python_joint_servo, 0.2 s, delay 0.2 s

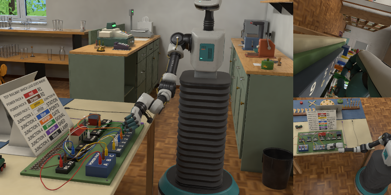R joints 38 6 57 -23 -24 -44, 721 -366 825, 51 -73 -45, 82 57 0, 1, tips 19 35 106, 19 56 107, 6 45 62, -10 43 55, -22 42 50. Torso joints 294. Base. Camera 2232 41 1416, -95 -18 -26, -19 98 2
arm.servo_j([0.666, 0.099, 0.992, -0.401, -0.424, -0.760])
arm.gripper.move(0.001)
arm.move_thumb(0.019, 0.035, 0.106)
arm.move_index(0.019, 0.056, 0.107)
arm.move_middle(0.006, 0.045, 0.062)
arm.move_ring(-0.010, 0.043, 0.055)
arm.move_little(-0.022, 0.042, 0.050)
torso.move(0.294)
base.move(0.000, 0.000, 0.000)

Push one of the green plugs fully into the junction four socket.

arm.servo_j([0.661, 0.095, 0.979, -0.422, -0.410, -0.739])
arm.gripper.move(0.000)
arm.move_thumb(0.019, 0.044, 0.103)
arm.move_index(0.020, 0.047, 0.102)
arm.move_middle(0.006, 0.045, 0.063)
arm.move_ring(-0.010, 0.043, 0.056)
arm.move_little(-0.022, 0.042, 0.051)
